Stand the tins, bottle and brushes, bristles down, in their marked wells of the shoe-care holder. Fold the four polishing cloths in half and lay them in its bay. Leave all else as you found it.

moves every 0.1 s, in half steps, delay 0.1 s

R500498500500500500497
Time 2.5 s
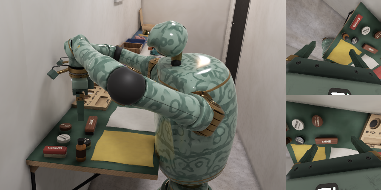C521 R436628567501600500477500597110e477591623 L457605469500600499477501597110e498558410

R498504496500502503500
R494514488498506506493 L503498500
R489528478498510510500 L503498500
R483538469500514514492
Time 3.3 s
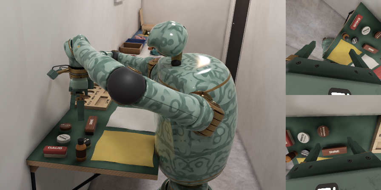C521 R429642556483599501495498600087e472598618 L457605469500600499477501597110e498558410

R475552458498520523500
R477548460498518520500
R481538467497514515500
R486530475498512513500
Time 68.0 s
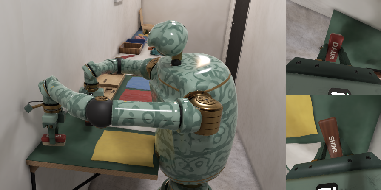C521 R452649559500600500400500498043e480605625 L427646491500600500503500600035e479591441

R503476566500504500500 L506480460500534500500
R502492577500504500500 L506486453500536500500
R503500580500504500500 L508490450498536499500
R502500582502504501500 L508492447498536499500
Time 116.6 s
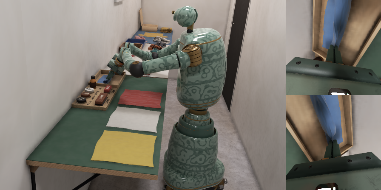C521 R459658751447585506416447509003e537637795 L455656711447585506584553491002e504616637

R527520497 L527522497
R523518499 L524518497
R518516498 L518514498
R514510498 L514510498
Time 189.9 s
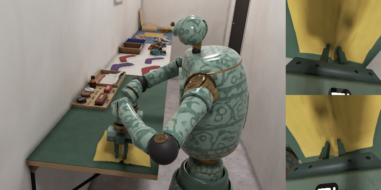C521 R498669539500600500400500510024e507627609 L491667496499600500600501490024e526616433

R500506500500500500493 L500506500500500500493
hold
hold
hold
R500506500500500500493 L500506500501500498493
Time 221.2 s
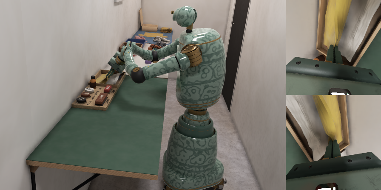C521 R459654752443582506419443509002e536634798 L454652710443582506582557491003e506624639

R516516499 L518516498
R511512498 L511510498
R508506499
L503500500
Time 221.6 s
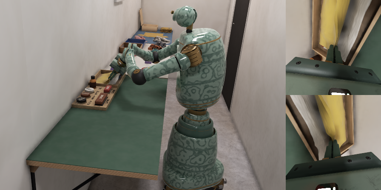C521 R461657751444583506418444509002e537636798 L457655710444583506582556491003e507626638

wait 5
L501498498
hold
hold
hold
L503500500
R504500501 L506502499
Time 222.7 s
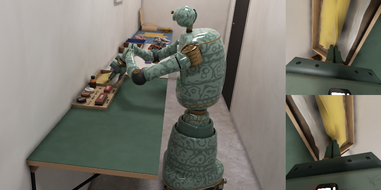C521 R462657751444583506418444509002e537636798 L457655710444583506582556491003e507626638

R507502500 L508504499
R509502501 L509504497500498497500
R507502500 L507502497
R506502499498500499500 L506500499
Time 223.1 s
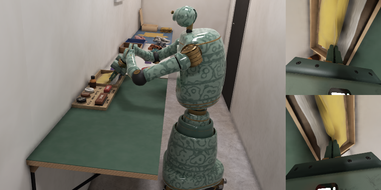C521 R463657751444583506418444509002e538636799 L458655710445583506583555492003e508627638

hold
hold
L501500498
hold
hold
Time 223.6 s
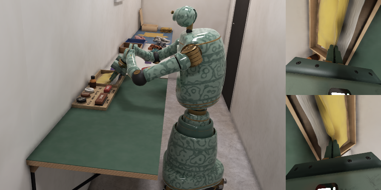C521 R463657751445583506417444509002e538636799 L459656709445583506583555492003e508627638

hold
R502498501500500500516 L502498501500500500515
hold
hold
hold
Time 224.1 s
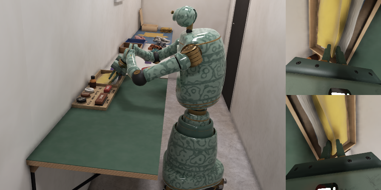C521 R463657752445583506417445509018e538636799 L459656710445583506583555492018e508627638

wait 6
R504494501 L504492498
R507486500e500502497 L507486497
R513478499 L511478498
R516474499501500498500 L514472498500502500500
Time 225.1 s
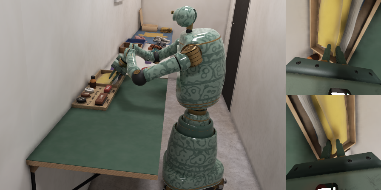C521 R464656752445583505417445509018e538636799 L460654709445583506583555492018e507626638

R521466498 L518466495498502499500
R525460496501500496509 L523462492498500496509
R536452494500500490500 L534452482500500490500
R548448494498500482519 L545446470500500483512
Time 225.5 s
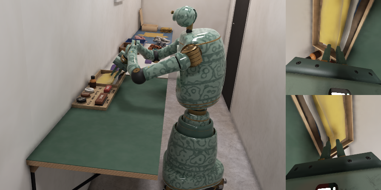C521 R469648751447585506416447509027e535632800 L464646708447584506584554490027e506622636

R561452493499500477500 L553450459496500478500
R568458494497500476522 L560460452496498475523
R576472497496500471500 L570474442496498471500
R583484499497500466522 L578486433495498465522
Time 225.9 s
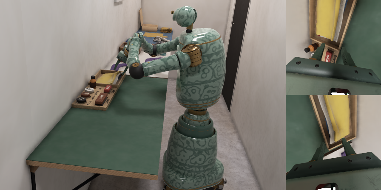C521 R481639750460592504409460510061e532617806 L476637699460592505591540490062e503610627

R588490500496500463500 L580494427496500463500
R590492500496500463518e504448525 L581498425496500463517
R583494499497500466500e506462519 L577498432495500465500
R575496501497500469509e509462518 L568498438495498469509
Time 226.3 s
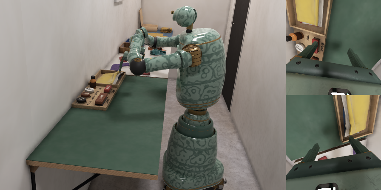C521 R499637750484599502402484510101e533606812 L492636684483599503598517489101e506603612

R559496500497500476500 L553498452497498476500
R544496499497502483500 L541500465498500482500
R524498500500502490500 L523500482
R509500501501500496500 L507498493498500496500
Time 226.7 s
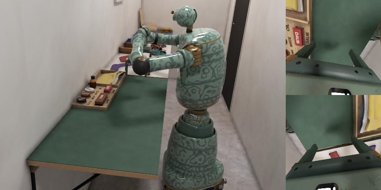C521 R510636750498600500401498511110e534601814 L502636675498600501599502489110e509600605

hold
hold
hold
hold
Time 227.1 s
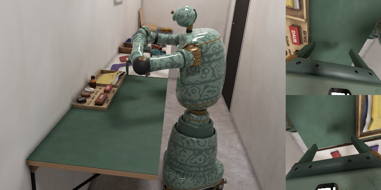C521 R511636750500600500401500511110e534601814 L502636675499600500599501489110e509600605

hold
hold
hold
hold
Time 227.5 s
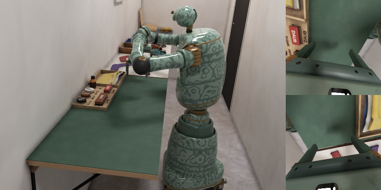C521 R511636750500600500401500511110e534601814 L502636675499600500599501489110e509600605

hold
hold
hold
hold
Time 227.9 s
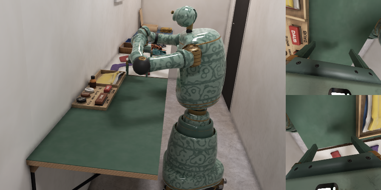C521 R511636750500600500401500511110e534601814 L502636675499600500599501489110e509600605

done
